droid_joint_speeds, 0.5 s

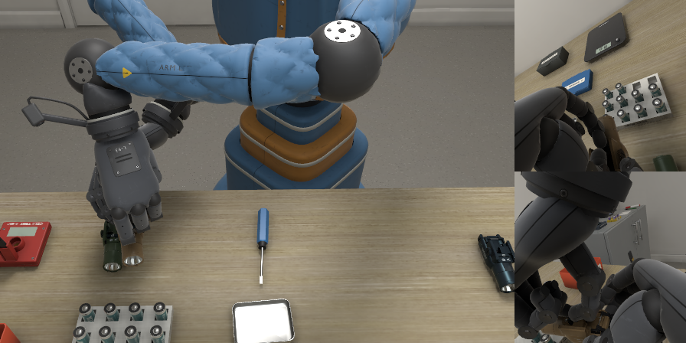R joints 89 -9 -110 76 -164 70 -16, 613 176 848, 48 62 -63, 83 -56 8, 28, tips 16 24 123, 25 67 124, 6 70 124, -14 42 56. L joints 91 23 -90 79 55 -106 122, 626 207 855, -2 -3 -100, -36 -93 3, 0, tips 17 -37 108, 24 -53 109, 6 -45 63, -14 -42 56. Torso joints 278. Camera 799 615 1397, -50 -48 -73, -70 72 0

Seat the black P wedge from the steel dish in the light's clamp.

[0.00, 0.00, 0.00, 0.00, 0.00, 0.00, 0.00, 0.86, 0.000, 0.000, 0.000, 0.000, 0.000, 0.000, 0.000, 0.000, 0.000, 0.000, 0.000, 0.000, 0.00, -0.01, 0.00, -0.01, 0.00, 0.00, 0.00, 1.00, 0.000, 0.000, 0.000, 0.000, 0.000, 0.000, 0.000, 0.000, 0.000, 0.000, 0.000, 0.000, 0.000]
